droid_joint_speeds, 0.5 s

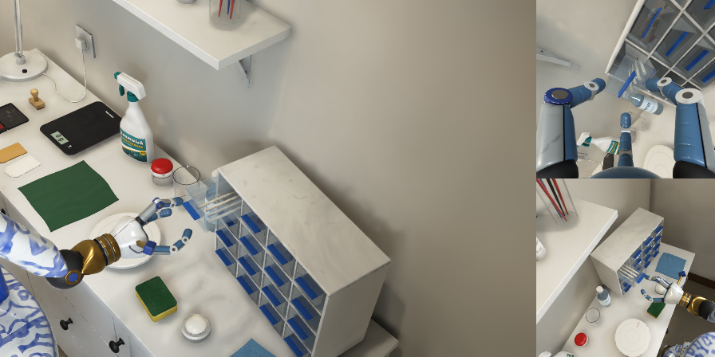R joints -72 0 -10 145 151 54 16, 197 474 264, 8 99 -7, 0 -7 -100, 67, tips 0 -41 146, 35 21 147, -37 21 147. Torso joints 447. Camera 887 -58 1222, -47 55 -69, 71 70 8

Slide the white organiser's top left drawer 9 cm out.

[0.08, -0.27, -0.08, 0.00, -0.59, -0.28, 0.44, 0.53, 0.000, 0.000, 0.000, 0.000, 0.000, 0.000, 0.000, 0.000, 0.000, 0.000]
